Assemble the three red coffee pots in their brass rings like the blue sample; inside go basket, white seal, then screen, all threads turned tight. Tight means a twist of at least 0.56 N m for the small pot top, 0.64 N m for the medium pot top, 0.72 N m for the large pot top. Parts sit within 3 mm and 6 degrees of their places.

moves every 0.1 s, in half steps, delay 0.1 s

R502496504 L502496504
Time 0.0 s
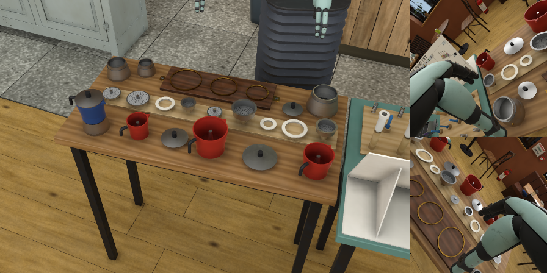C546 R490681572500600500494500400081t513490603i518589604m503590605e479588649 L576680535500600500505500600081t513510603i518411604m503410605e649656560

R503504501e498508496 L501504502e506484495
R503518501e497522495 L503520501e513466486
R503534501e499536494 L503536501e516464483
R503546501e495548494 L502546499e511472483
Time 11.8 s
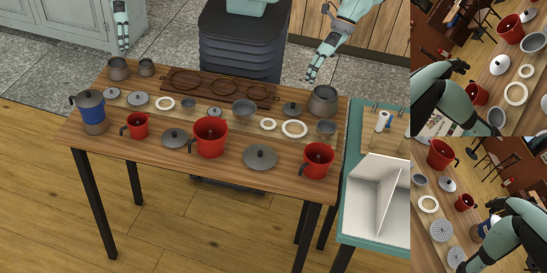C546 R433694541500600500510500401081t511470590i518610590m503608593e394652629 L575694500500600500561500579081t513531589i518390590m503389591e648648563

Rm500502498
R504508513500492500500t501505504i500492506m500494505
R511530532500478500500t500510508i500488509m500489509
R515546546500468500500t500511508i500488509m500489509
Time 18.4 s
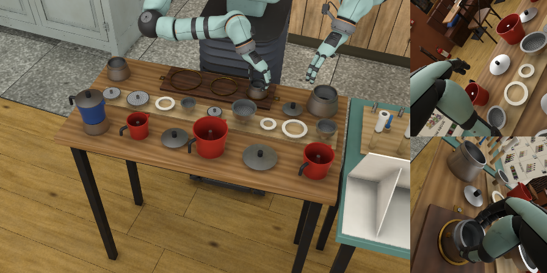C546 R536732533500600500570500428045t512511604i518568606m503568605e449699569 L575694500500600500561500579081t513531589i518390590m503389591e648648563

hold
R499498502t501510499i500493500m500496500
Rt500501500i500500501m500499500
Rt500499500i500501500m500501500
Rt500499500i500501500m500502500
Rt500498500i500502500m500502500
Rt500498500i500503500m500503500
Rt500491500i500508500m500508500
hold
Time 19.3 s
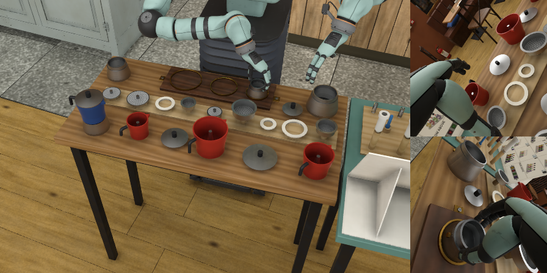C546 R536732533500600500570500428054t512507605i518573606m503573605e449699569 L575694500500600501561500579081t513531589i518390590m503389591e648648563

Rt501494500
hold
R499496502
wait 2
R499496502
R499490502
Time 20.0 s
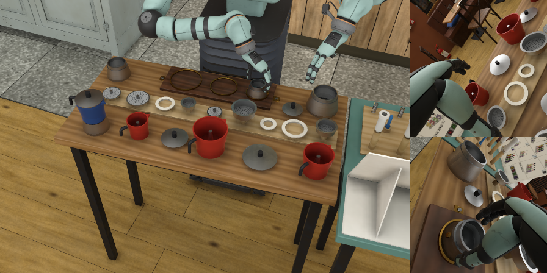C546 R536732533500600500570500428064t513501605i518578606m503578605e449699569 L575694500500600501561500579081t513531589i518390590m503389591e648648563

R499480502
R491466505
R473454508
R450454514500502500500t500494500i500506500m501506500
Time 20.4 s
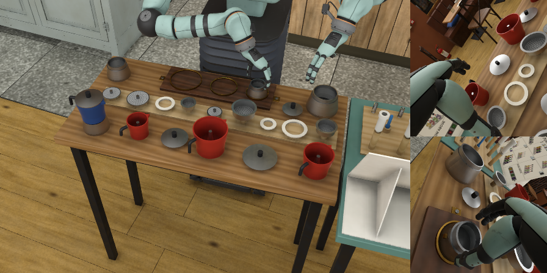C546 R534726534500600500570500428064t513501605i518578606m503578605e446695568 L575694500500600501561500579081t513531589i518390590m503389591e648648563

R422464520500504500500
R405476525500504500500e417492538
R397486527502504499500m500502500
R396492528502504501500
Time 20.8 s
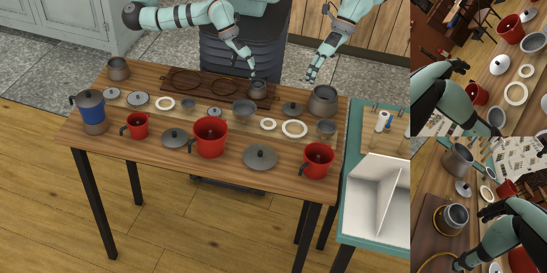C546 R515720538501600500567499426076t513495605i518584606m504583605e429693576 L575694500500600500561500579081t513531589i518390590m503389591e648648563

R397494527501504502500
R397496527501504502500
R397496527502504501500
R396496528502504499500
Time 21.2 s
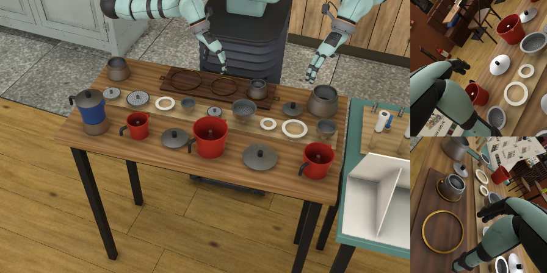C546 R495720543500600500565500424077t513495605i518584606m504584605e410688592 L575694500500600501561500579081t513531589i518390590m503389591e648648563

R396494528500504500500e436470595
R396494528501504502500e444464597
R397496527501504502500
R399496525500506500500
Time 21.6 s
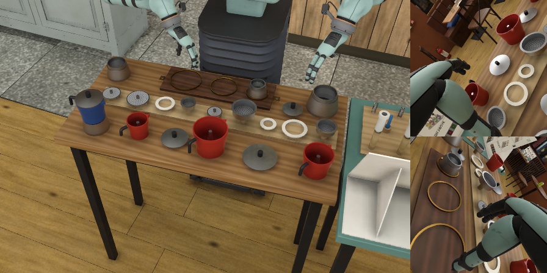C546 R472719549500600500563500422077t513495605i518584606m504584605e397679614 L575694500500600500561500579081t513531589i518390590m503389591e648648563

R397496527
R397494527502504501500
R399494526502504501500
R399496525500504500500
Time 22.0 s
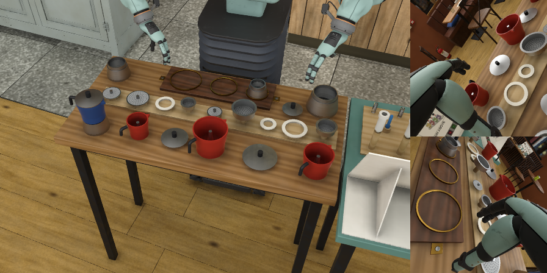C546 R447718555500600500560500420077t513495605i518584606m504584605e393663634 L575694500500600500561500579081t513531589i518390590m503389591e648648563

R399496525500504500500
R401498526501504502500
R405502525501504502500
R421512522500504500500
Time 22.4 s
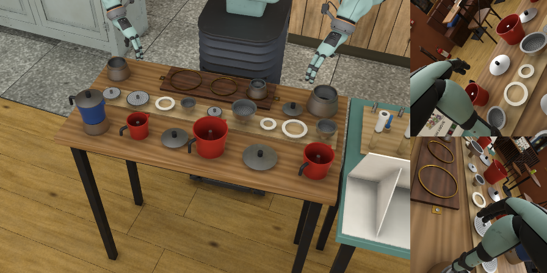C546 R427718559501600500558500418077t513495605i518584606m504584605e395647644 L575694500500600500561500579081t513531589i518390590m503389591e648648563

R442524516
R466524512501502502500
R486512508
hold
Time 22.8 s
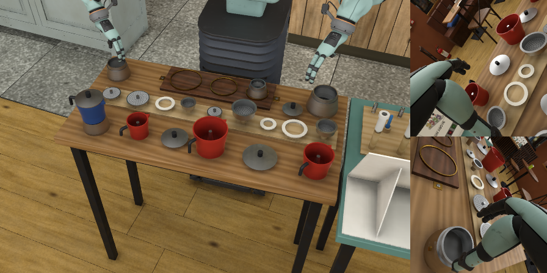C546 R416723562501600500556500417077t513495605i518584606m504584605e396647645 L575694500500600500561500579081t513531589i518390590m503389591e648648563

hold
R502496501
hold
hold
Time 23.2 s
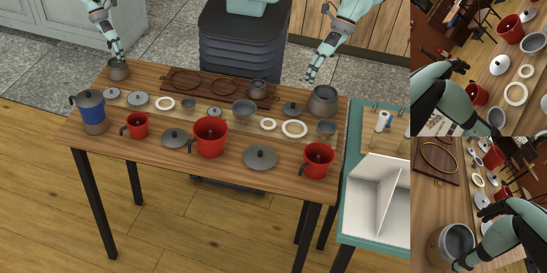C546 R416723562500600500556500417077t513495605i518584606m504584605e396647645 L575694500500600500561500579081t513531589i518390590m503389591e648648563

R499518502
R499538502
R499540502
R501532502
